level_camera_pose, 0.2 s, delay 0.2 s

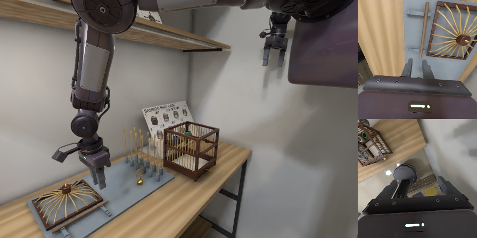R 460 -41 907, 0 100 0, 86 0 51, 110. L -247 366 500, 7 100 7, -77 1 64, 26. Base. Camera 487, 1 27 96, 100 -4 0
R615490477500600500586500551110 L438592375507600507423501564026 B500500500

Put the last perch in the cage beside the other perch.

L427598367506600508423500564026
